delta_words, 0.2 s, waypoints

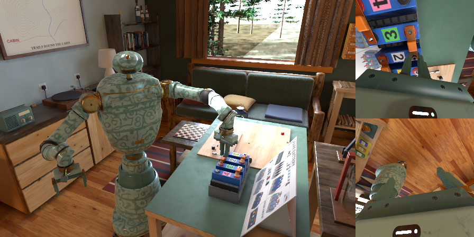R -518 755 889, -5 100 8, -87 0 -49, 110. L 219 655 1009, -1 100 1, -68 -1 74, 16. Base. Camera 802, -1 41 91, 100 2 0

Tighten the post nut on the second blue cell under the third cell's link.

L down 1 B500500500
